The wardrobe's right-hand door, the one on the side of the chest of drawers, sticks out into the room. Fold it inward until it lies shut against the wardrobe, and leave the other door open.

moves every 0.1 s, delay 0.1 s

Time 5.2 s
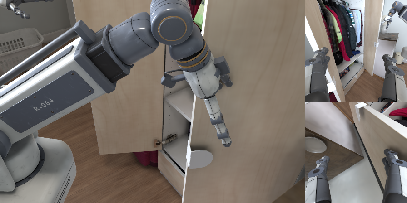C540 R538600371550586510513482597126t500425646i512574647m488574647e486562364 L398607510595507470470509405126t500575645i512426647m488426647e339603503

R495501549504507500500
R498501549504507500500
R501502549504508500500
R504502549505508500500
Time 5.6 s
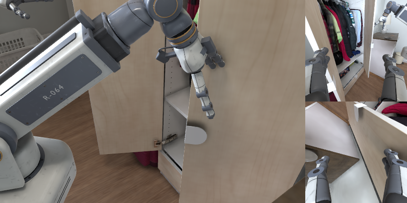C540 R537602392551586508524477594126t500425646i512575646m488574647e485563381 L398607510595507470470509405126t500575645i512426647m488426647e339603503

R507502549505509500500
R510502548505509499500i500502499
R512502548505509499500
R515502546505509499500
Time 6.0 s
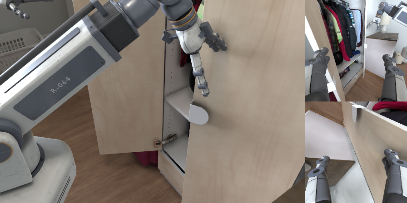C540 R540603410553585507535471589126t500425646i512575646m488574647e488564394 L398607511595507470470509405126t500575645i512426647m488426647e339603503

R518502544505510499500
R520502540505510498500
R519502535505509498500
R518502530505507499500
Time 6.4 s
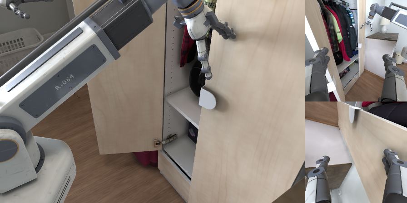C540 R549604430555583505548463580126t500425646i512573647m488573647e496564414 L398607511595507470470509405126t500575645i512426647m488426647e339603504

R517502525504506499500i500503499
R515501520503505499500m500502499
R512501515503504499500
R509500510502503499500 L499499499
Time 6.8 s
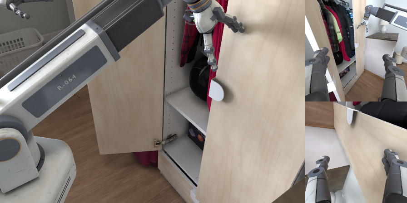C540 R555605439556583505553459574126t500425645i512575646m488573647e501565421 L398607511595507470470509405126t500575645i512426647m488426647e339603504

R505499506501502500500i500499500
R502499502501501500500
hold
hold
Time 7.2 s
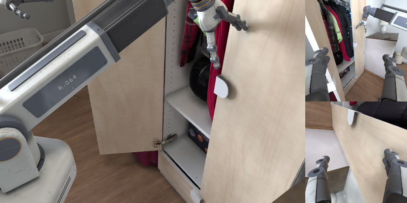C540 R557605441557582505555458572126t500425645i512574646m488574646e503565425 L398607511595507470470509405126t500575645i512426647m488426647e339603504

R499498499
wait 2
R499497498
R499496498
hold
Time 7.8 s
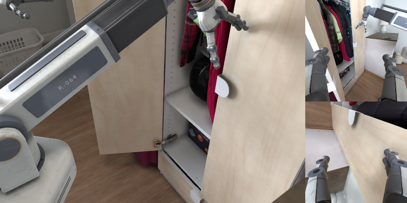C540 R557605441557582505555458572126t500425645i512574646m488574646e503565424 L398607511595507470470509405126t500575645i512426647m488426647e339603504

hold
R499499499
hold
R493499495
R485499490
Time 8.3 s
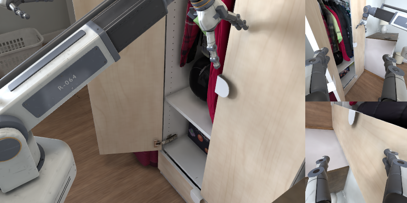C540 R556605441557582505555458572126t500425645i512574646m488574646e502565424 L398607511595507470470509405126t500575645i512426647m488426647e339603503

R472498482
R461498475
R455498471
R457499472
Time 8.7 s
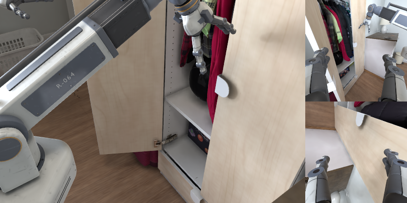C540 R541605431557582505555457572126t500425645i512574646m488574646e488566415 L398607511595507470470509405126t500575645i512426647m488426647e339603504

R467499478
R479499486
R490499493
hold
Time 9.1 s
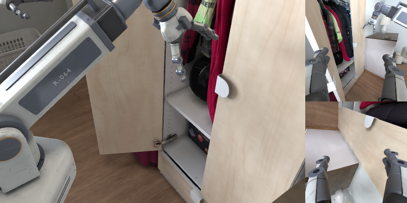C540 R531605425557582505555458572126t500425645i512574646m488574646e479567408 L398607511595507470470509405126t500575645i512426647m488426647e339603504

hold
hold
hold
hold
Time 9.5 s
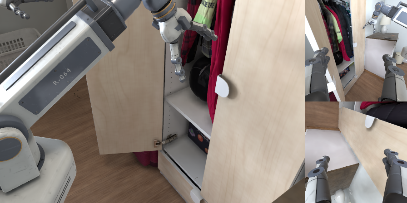C540 R531605425557582505555458572126t500425645i512574646m488574646e479567409 L398607511595507470470509405126t500575645i512426647m488426647e339603504

R500499499
hold
hold
hold
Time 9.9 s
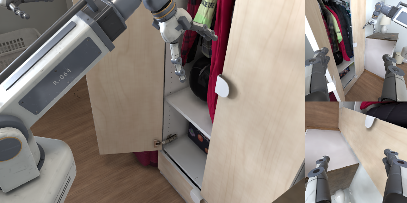C540 R531605425557582505555458572126t500425645i512574646m488574646e479567409 L398607511595507470470509405126t500575645i512426647m488426647e339603503

hold
hold
hold
hold
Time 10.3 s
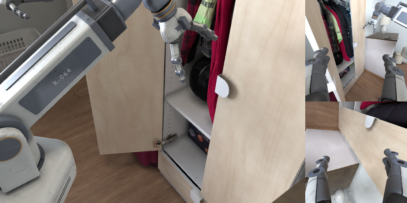C540 R531605425557582505555458572126t500425645i512574646m488574646e479567409 L398607511595507470470509405126t500575645i512426647m488426647e339603503

done
